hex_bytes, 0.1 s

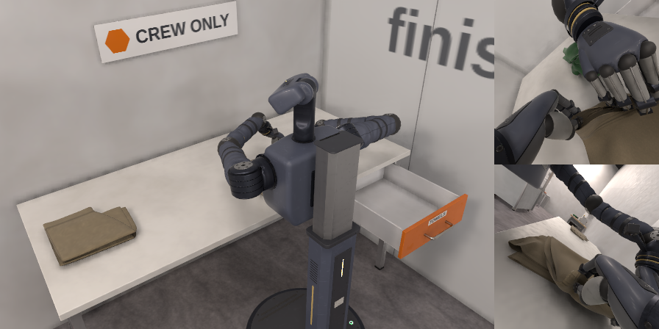R 162 1033 1719, -38 90 -20, -79 -43 -43, 0, tips 12 50 120, 22 60 126, 2 63 128, -12 53 122, -27 54 110. L 102 1036 1832, -3 100 -2, -80 -4 -60, 0, tips 18 -50 121, 22 -58 127, 4 -53 124, -13 -49 121, -28 -51 109. Base. Camera 1877, -2 51 86, 100 4 0

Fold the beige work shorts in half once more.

8057EB7FF800800800FFF8008008008008008008008008008008008008008008008097C8809853801801FFF800800800800800800800800800800800800800800800800800800
